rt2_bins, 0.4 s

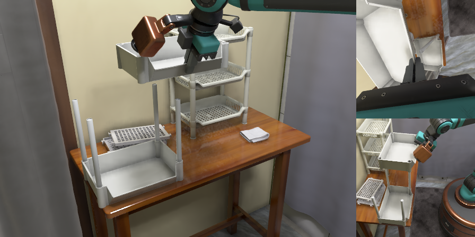R 515 277 360, 50 3 -87, -86 -7 -50, 2. Camera -232 623 598, 84 -35 -42, -40 -92 -3

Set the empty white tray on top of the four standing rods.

0 131 198 103 127 129 131 255
